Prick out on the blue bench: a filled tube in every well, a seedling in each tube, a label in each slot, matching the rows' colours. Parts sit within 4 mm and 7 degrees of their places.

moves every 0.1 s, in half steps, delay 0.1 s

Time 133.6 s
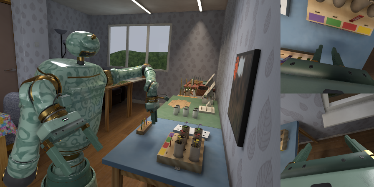C511 R469561352566570473462500408110e409591376 L526591501514599494462500408030e514517571

L439518590507500514500
L439518590507500514500
L445516580507500514500
L456514565505500512500
L474508538
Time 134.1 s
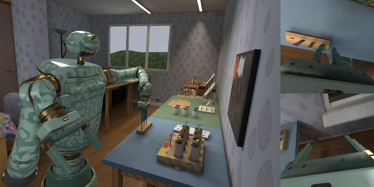C511 R468561352566570473462500408110e409591376 L512595524502600499462500407030e501523592

hold
hold
hold
L500518500
L501536499
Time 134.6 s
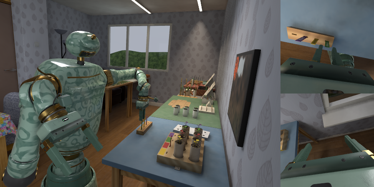C511 R468561352566570473462500408110e408591376 L510598527500600500462500407030e498526596

L501540499
L500530500500498500495
L499518501
hold
hold
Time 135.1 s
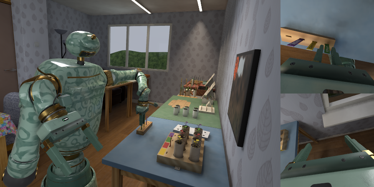C511 R468561352566570473462500408110e408591376 L510605527500600500463500407025e500528594

L500500500500500500488
hold
L499496501
L499476501
L501452499500500500497
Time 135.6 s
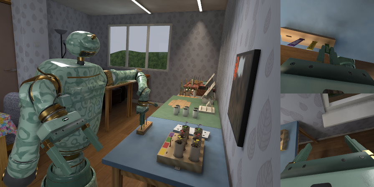C511 R469561352566570473462500408110e408591376 L510604527500600500463500407015e500528595

L513438488
L528440474
L550464453501502499500
L570492433
L580506424499500499500
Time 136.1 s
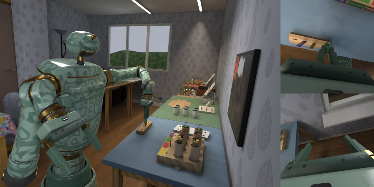C511 R468561352566570472462500408110e408591376 L520592517501600501462501407015e506520586

L582506423
L582506423
L582506423498502496500
L583508421
L580506424
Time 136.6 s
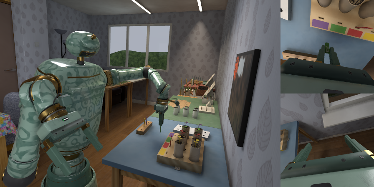C511 R469561352566570472462500408110e408591376 L540593498501600500462500408015e517520567

L571506435
L558504447
L534504471
L511502491
hold
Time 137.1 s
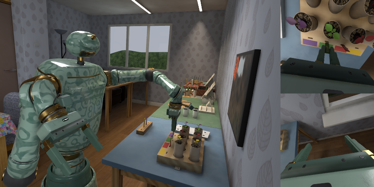C511 R469561352566570472462500408110e408591376 L554594485501600500462500408015e522523548

hold
L501502501500500497500
L501506501498500496500
L500514503499500499500
L499522501
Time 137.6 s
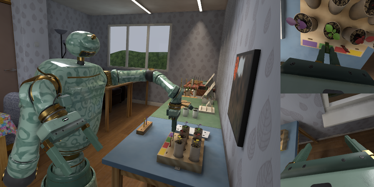C511 R469561352566570473462500408110e408591376 L555595485503600499462500408015e522523548

L500530500
L500534500
L499522501
hold
hold
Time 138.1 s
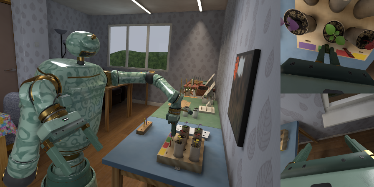C511 R469561352566570473462500408110e408591376 L555602485503600499462500408015e523527548

L500498500500500500515
hold
hold
hold
L499484501e500484497
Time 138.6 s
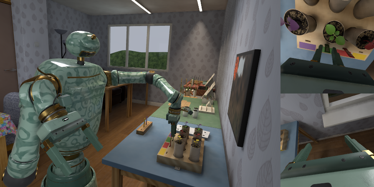C511 R469561352566570473462500408110e408591376 L555602485503600499462500408030e523527548

L499456501
L492434509
L480424525
L463440548501500501500
L448474568
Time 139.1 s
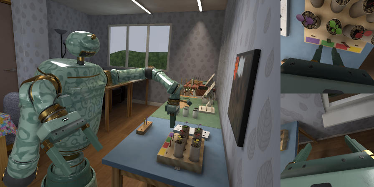C511 R469561352566570473462500408110e409591376 L552588489503600499462500408030e521519552

L436500582500500503500
L432510586
L432512589502500504500
L432514589
L432514586
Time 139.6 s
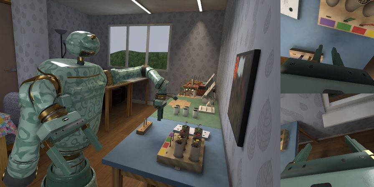C511 R469561352566570473462500408110e409591376 L535588510502600499462500408030e513518575

L432516586
L432514586502500504500
L432514586
L444520573
L462528549
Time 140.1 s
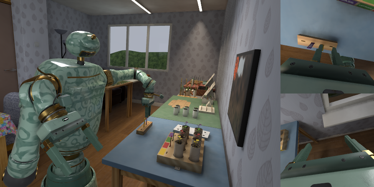C511 R469561352566570473462500407110e409591376 L518592533501600499462499408030e495526599

L479526527
L491514510
hold
hold
hold
L501518499500498500500
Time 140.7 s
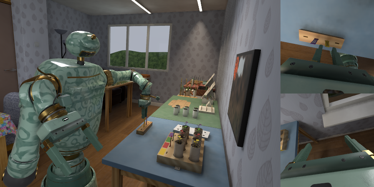C511 R468561352566570473462500408110e408591376 L514596538500600500462500408030e487531604

L503536500
L501538499
L500528500500500500495
L499516501
L500506500
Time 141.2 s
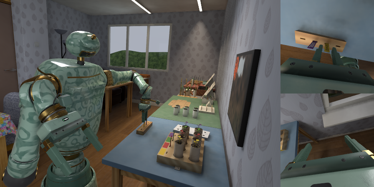C511 R469561352566570473462500408110e408591376 L514604538500600500462500407027e489531603

L499502499
hold
hold
L500498500500500500488
hold
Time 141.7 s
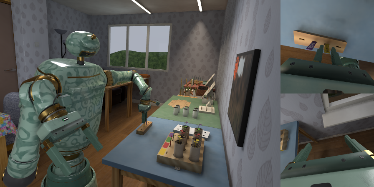C511 R468561352566570472462500408110e408591376 L514605538500600500462500407025e489532603

hold
hold
L499496501
L499476501500500500497
L500454497
L505440486
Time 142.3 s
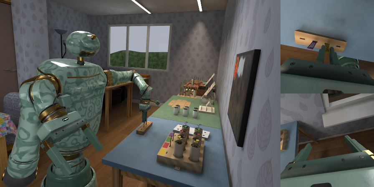C511 R469561352566570473462500408110e408591376 L514602538500600500462500407015e489531603

L511438467e531470477
L520460435e561456452
L527484409e583454421
L529498398500500500500e585458404
L530500393e576470399
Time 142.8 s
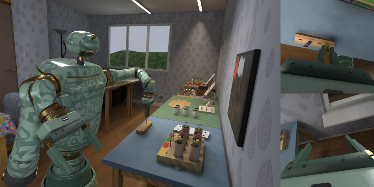C511 R469561352566570472462500408110e409591377 L519591522500600500462500407015e505521588

L530500393e566480395
L532500395e553484398
L533500393
L532500392
L532500392
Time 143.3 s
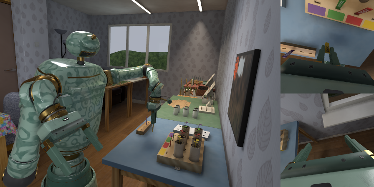C511 R469561352566570472462500408110e408591376 L527591496500600501462501407015e517516565

L532500392497502497500
L532500395
L532500395
L530502396
L531504402
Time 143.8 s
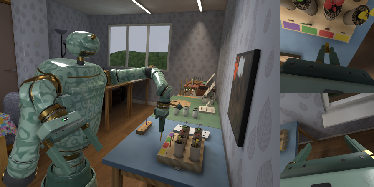C511 R469561352566570472462500408110e408591376 L535591467500600500462500408015e522518536

L522514426
L514524457
L507518483
hold
L500500500
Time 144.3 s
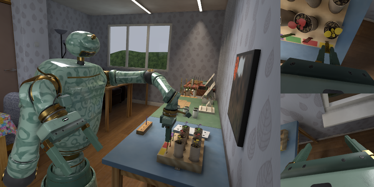C511 R469561352566570472462500408110e408591376 L541594451500600500462500408015e520523518

hold
hold
L500506500499500499500
L501512501
L500518503
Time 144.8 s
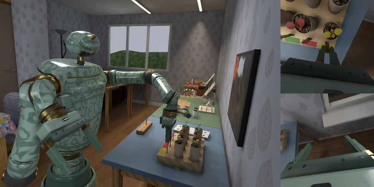C511 R468561352566570473462500408110e408591376 L541596451501600499462499408015e520524518

L499522501
L497530500
L500532500
L500520500
hold
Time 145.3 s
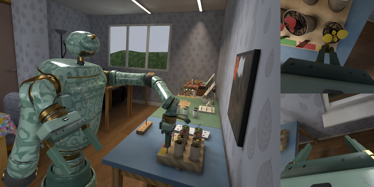C511 R469561352566570473462500408110e408591376 L541602451501600499462500408016e520528518

L499502501
L499502501500498500500
hold
L499502501500500500500
L500500500
hold
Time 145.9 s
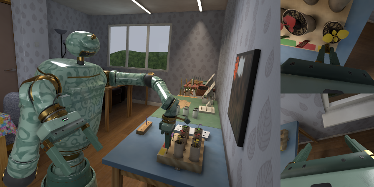C511 R468561352566570473462500408110e408591376 L541602451502600499462500407015e520528518

hold
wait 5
L500500500500500500515
hold
hold
L499498501
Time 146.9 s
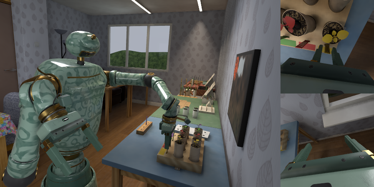C511 R469561352566570473462500408110e408591376 L541602451501600499462500408030e520528518

hold
L500480500
L499456501
L497434513499500499500
L492422530498500496500
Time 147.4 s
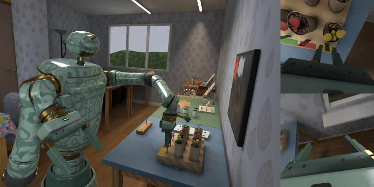C511 R469561352566570473462500408110e408591376 L541596451502600499462500407030e521523520

L488440559498500496500
L480472586498500496500
L477498602498500496500
L477506605500500497500
L475508606500500497500
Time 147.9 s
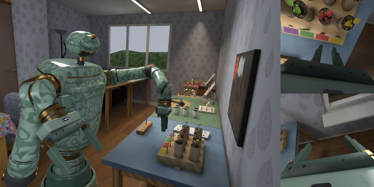C511 R469561352566570473462500407110e409591376 L537586468506600497462499408030e522516539

L475508606500500497500
L474508608500500497500
L474510608500500497500
L475510606498500496500
L475508606498500496500
